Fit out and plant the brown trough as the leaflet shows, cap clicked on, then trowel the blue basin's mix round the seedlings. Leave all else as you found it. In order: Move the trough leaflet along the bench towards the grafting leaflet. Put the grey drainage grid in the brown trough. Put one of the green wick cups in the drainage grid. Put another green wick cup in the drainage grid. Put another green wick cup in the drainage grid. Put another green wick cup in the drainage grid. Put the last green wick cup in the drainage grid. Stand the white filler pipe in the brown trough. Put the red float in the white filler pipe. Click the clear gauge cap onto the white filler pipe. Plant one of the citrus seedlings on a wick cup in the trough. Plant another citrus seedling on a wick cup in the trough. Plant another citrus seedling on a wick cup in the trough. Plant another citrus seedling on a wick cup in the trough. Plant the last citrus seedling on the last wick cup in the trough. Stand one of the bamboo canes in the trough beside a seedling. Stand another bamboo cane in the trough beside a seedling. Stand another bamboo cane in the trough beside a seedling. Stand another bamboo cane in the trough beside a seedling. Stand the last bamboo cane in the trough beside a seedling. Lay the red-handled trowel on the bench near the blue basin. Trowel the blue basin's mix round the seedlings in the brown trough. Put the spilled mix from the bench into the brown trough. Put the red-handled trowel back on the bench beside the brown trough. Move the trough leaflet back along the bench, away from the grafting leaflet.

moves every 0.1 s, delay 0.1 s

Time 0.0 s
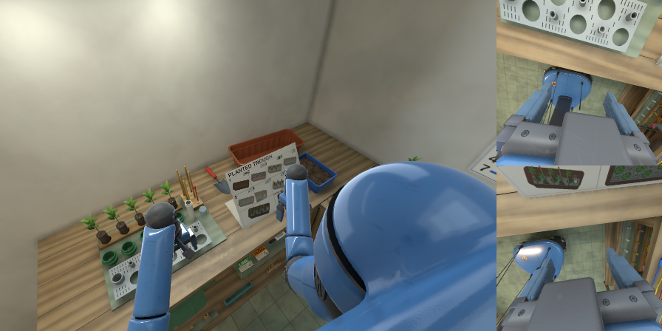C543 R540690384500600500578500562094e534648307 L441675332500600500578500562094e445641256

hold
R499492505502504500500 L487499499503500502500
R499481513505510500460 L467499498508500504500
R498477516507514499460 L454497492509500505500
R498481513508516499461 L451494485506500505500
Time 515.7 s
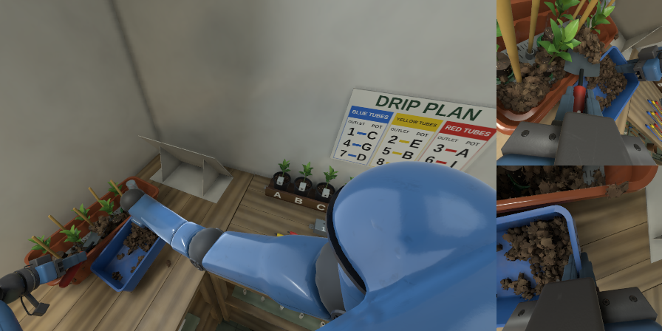C543 R404689372493596526547480586008e474622313 L359674332527564572590456505022e406638240

L504494504493492485500
L505493504494492485500
L506493503495491485500
L505492502497490485500
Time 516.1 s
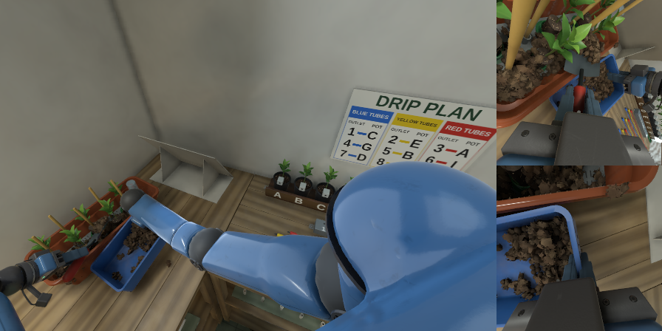C543 R404689372493596526547480586008e475622313 L361672334533564569575438522022e404635242

L504492501499490485500
L504492499500489485500
L505491499501489486500
L505491499502489486500
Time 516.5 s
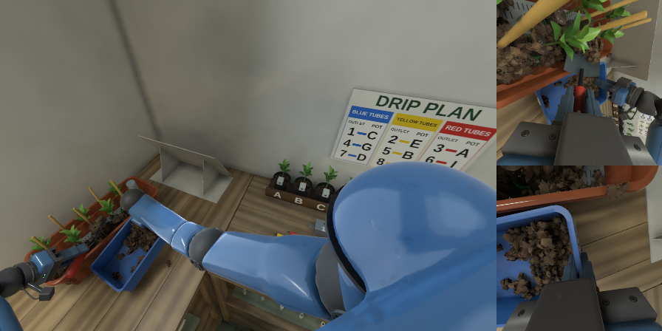C543 R404689372493596526547480586008e474622313 L363669334536558573554423534022e405636242

L504491499502488486500
L504492499502489486500
L504493499502489485500
L503493499502490485500
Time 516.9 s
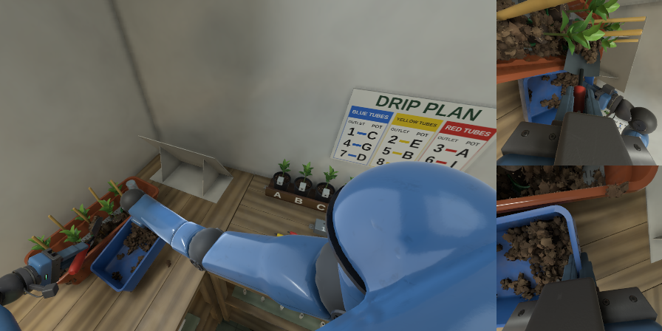C543 R404689372493596526547480586008e474622313 L365666334534548581529413540022e408639238

L503495498503490485500
L503496498504491484500
L503497498504491484500
L503497499504491484500
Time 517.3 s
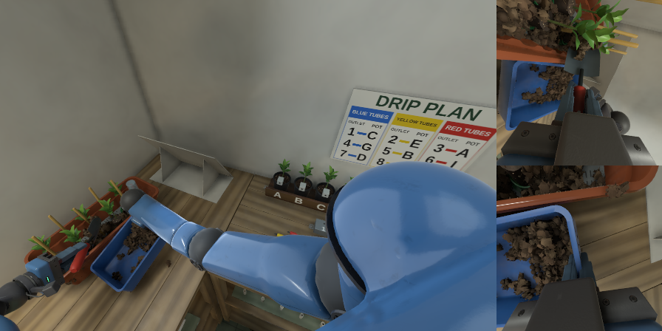C543 R404689372493596526547480586008e474622313 L366664334532537587501408538022e411642235

L503498499504492484500
L502499499504492484500
L502499498504493485500
L502499498503496491500
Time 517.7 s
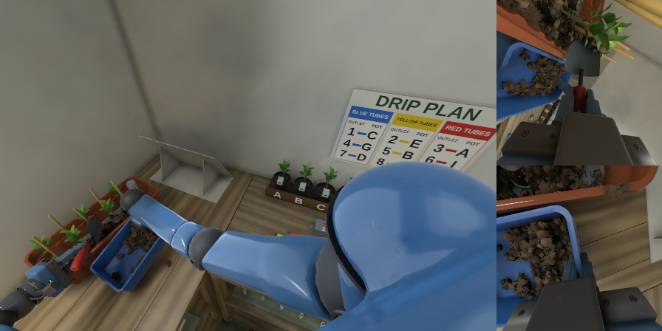C543 R404689372493596526547480586008e474622313 L367664334528524593473409532022e414644232

hold
L500499499500499500500
hold
L501499500
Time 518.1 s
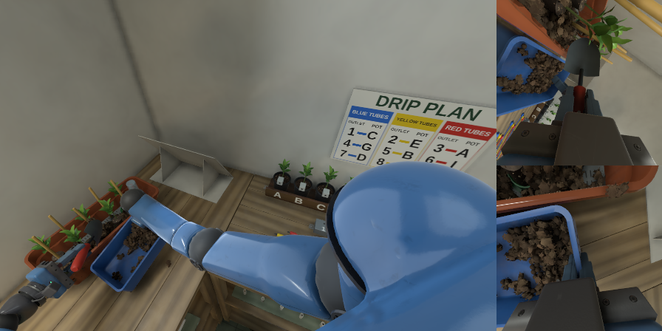C543 R404689372493596526547480586008e474622313 L367663333527521594468410530022e416645231

hold
hold
hold
hold
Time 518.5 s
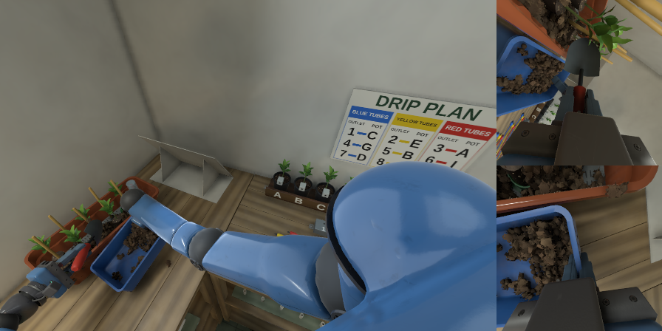C543 R404689372493596526547480586008e474622313 L367663334527521594468410530022e416645231

hold
hold
hold
hold
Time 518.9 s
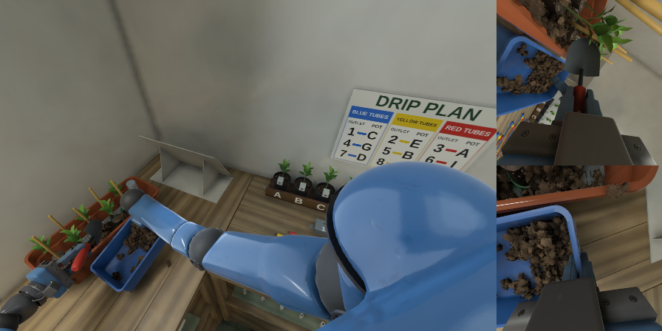C543 R404689372493596526547480586008e474622313 L367663334527521594468410530022e416645231

hold
hold
hold
hold
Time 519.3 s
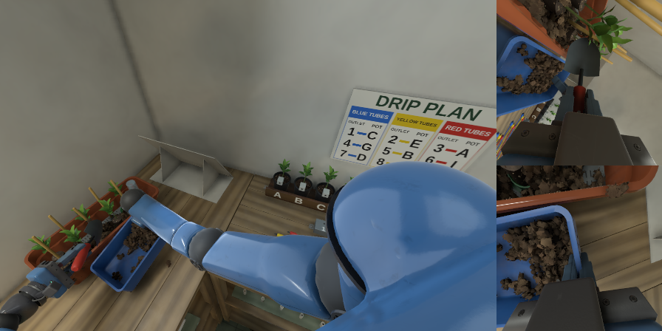C543 R404689372493596526547480586008e474622313 L367663334527521594468410530022e416645231

hold
hold
hold
hold
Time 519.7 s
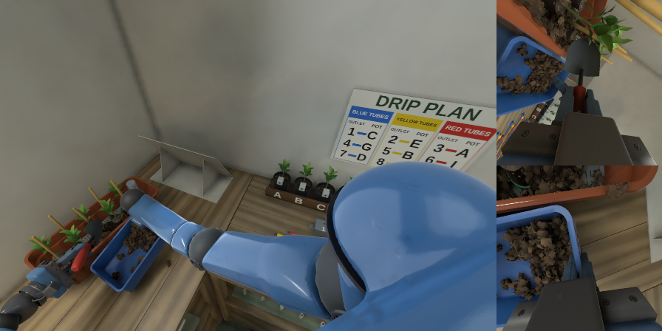C543 R404689372493596526547480586008e474622313 L367663334527521594468410530022e416645231

hold
L501496494501505506500
L502493489501509513500
L501494489501511515500
